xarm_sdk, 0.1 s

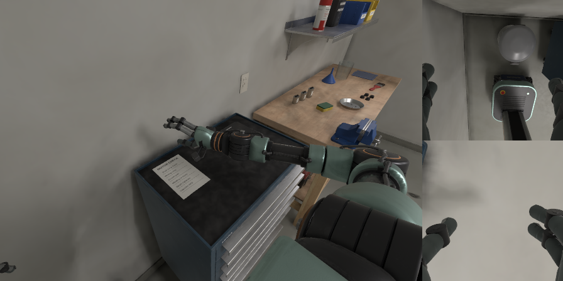R 598 -379 1191, 94 31 -12, 0 36 93, 83, tips 0 -51 146, 12 50 147, -12 50 147. L 657 237 988, 0 0 -100, 0 -100 0, 126, tips 0 75 145, 12 -74 147, -12 -74 147. Camera 115 -63 1600, 55 -56 -62, -71 -70 0
right.set_servo_cartesian([598.0, -379.4, 1190.6, 97.5, 19.6, 110.9])
right.set_gripper_position(562)
right.move_thumb(0.0, -50.9, 145.9)
right.move_index(11.5, 49.7, 146.6)
right.move_middle(-11.5, 49.7, 146.6)
left.set_servo_cartesian([656.9, 236.7, 988.3, -179.9, 0.1, 0.0])
left.set_gripper_position(850)
left.move_thumb(0.0, 75.2, 145.4)
left.move_index(11.5, -74.1, 146.5)
left.move_middle(-11.5, -74.1, 146.5)

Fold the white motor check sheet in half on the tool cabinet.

right.set_servo_cartesian([600.5, -394.7, 1186.6, 98.7, 18.5, 103.3])
right.set_gripper_position(565)
right.move_thumb(0.0, -51.2, 145.9)
right.move_index(11.5, 50.0, 146.5)
right.move_middle(-11.5, 50.0, 146.5)
left.set_servo_cartesian([656.6, 236.9, 988.0, -179.9, 0.1, 0.0])
